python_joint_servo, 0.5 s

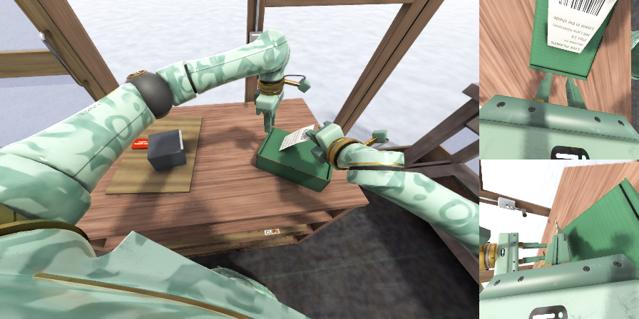R joints 70 37 -72 122 36 -71 135, 567 -42 171, 78 44 -45, -5 -66 -75, 0. L joints 92 20 -74 74 121 -115 -3, 589 86 148, 0 -13 -99, -100 7 -1, 28. Torso joints 254. Base. Camera 171 27 500, 56 22 -80, 37 -93 0
right.servo_j([1.221, 0.650, -1.260, 2.126, 0.634, -1.235, 2.350])
right.gripper.move(0.000)
left.servo_j([1.610, 0.342, -1.295, 1.290, 2.108, -2.006, -0.056])
left.gripper.move(0.028)
torso.move(0.254)
base.move(0.000, 0.000, 0.000)

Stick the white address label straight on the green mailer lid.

right.servo_j([1.137, 0.700, -1.288, 2.125, 0.477, -1.166, 2.384])
left.servo_j([1.593, 0.234, -1.312, 1.230, 2.054, -1.967, -0.039])
